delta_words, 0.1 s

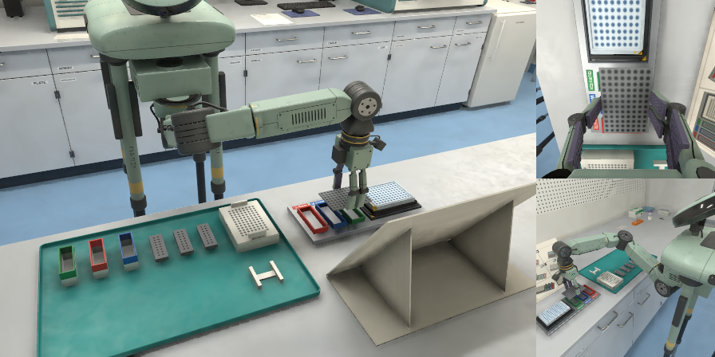R 210 612 893, -1 100 0, 38 1 -92, 73. Base. Camera 1600, 1 54 84, 100 -3 0

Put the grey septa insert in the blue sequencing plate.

R right 56 away 32 tipright 1 close 13 B500500500
